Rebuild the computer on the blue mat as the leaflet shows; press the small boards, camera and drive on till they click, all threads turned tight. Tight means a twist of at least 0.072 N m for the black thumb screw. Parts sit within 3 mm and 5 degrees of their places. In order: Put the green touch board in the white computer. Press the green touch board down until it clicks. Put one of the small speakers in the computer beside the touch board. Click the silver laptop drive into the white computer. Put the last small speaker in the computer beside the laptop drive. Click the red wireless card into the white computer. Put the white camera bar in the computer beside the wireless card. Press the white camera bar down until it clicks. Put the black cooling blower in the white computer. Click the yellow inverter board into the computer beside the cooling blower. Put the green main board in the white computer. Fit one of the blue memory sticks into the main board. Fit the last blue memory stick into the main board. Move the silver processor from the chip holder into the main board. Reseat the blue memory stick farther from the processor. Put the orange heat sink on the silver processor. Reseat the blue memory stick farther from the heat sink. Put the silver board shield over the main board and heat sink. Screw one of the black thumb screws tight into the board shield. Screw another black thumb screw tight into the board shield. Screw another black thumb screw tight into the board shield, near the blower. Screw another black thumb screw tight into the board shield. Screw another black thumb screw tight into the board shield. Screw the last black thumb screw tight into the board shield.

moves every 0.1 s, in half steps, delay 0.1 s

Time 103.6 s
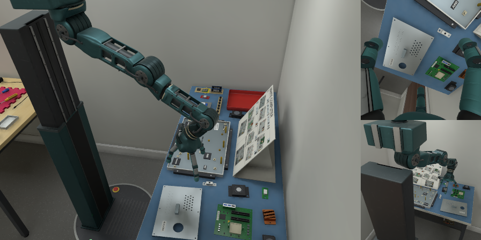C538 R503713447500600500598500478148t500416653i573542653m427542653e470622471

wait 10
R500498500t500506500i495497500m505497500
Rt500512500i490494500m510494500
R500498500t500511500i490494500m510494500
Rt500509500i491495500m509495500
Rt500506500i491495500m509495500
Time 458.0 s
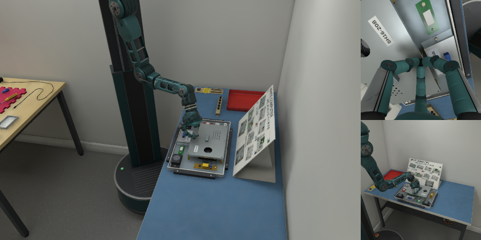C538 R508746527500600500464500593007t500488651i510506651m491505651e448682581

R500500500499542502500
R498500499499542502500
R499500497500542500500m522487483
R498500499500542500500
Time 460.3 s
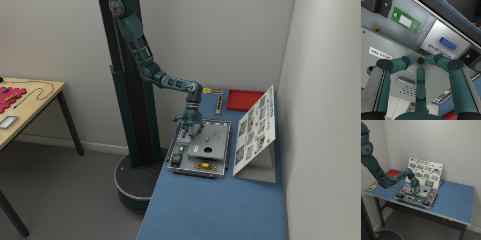C538 R508743527500600500522500598023t500480653i517510652m483510652e456680578

hold
hold
R508490514501492498500t500501500
R516482530501482498500
R527484551498468499500
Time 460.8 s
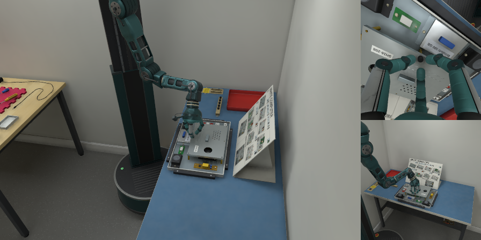C538 R508741528500600500520500598023t500480652i517510652m483510652e455680579

R538494568498458499500
R549502590500446500500
R555506601502440501500
R559508609500434500500
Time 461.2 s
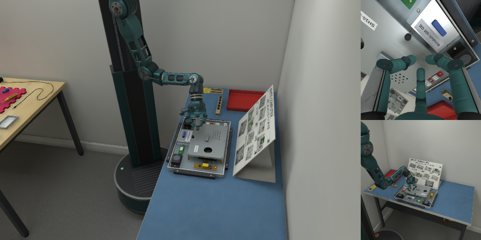C538 R516739541500600499492501600022t500481652i517510652m483510652e453681584

R561510609501432498500
R560510611503432499500
R562510610503432499500
R562512612501432498500
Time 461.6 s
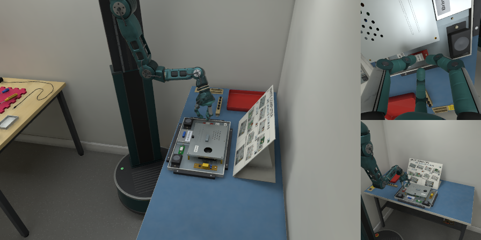C538 R528741563500600499447500585023t500481652i517510652m483510652e453682589

R561514609501434498500
R559514607501436498500
R556516599502438501500
R547516583502448501500
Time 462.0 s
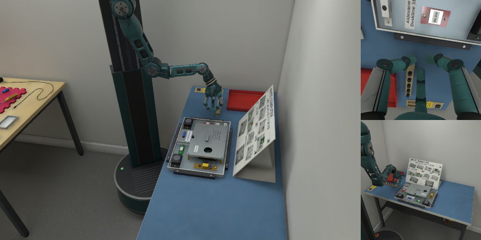C538 R540744586500600499414501551023t500481652i517510652m483510652e459680593

R539518566503460499500
R525526542503474499500
R513530522501486498500
R503522508501494498500
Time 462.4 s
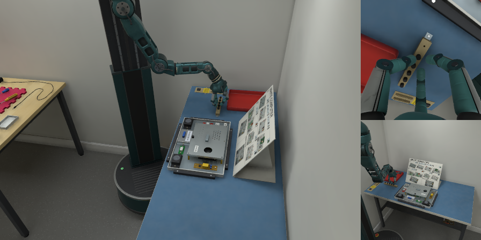C538 R548748600500600499403500523023t500481652i517510652m483510652e467677597

R501508503
hold
hold
R501514498
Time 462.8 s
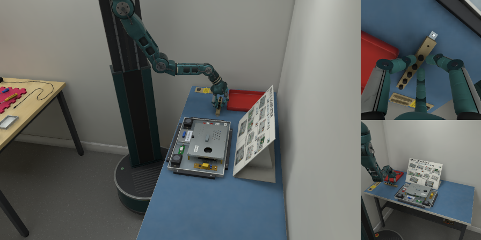C538 R549751601500600500402500520023t500481652i517510652m483510652e468676597

R501526496t500503500i498499500m502499500
R500524496t500505500i496498500m503498500
R501514498i496497500
R500506500t500505500i495497500m504498500
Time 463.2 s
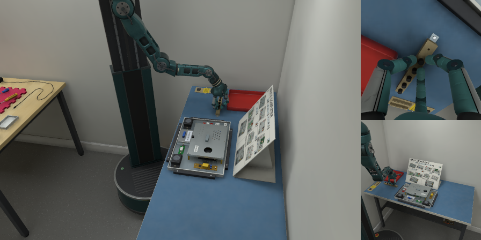C538 R549755601500600500402500521019t500483652i516509653m484509652e469676597

Rt500505500i495497500m504498500
hold
Rt500501500i498499499m501500500
Rt500503497i494497496m505497497
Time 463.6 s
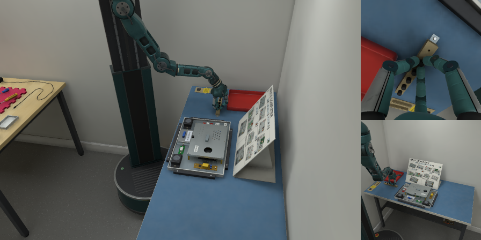C538 R549755601501600500402501521011t500488653i512507653m487507653e470676597

Rt500507496i490495494m509495495
Rt500509495i489494493m511494493
Ri490494494m510494494
R500498500
